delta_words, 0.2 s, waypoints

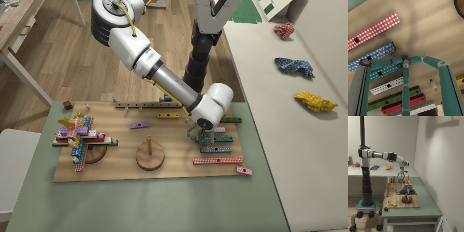R 172 700 312, 0 100 0, -61 0 80, 23, tips 0 -18 199, 16 9 200, -15 9 199. Base. Camera 740, 8 85 51, 100 -9 0

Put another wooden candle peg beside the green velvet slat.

R up 1 open 2t500499500i501501500m499501500 B500500500
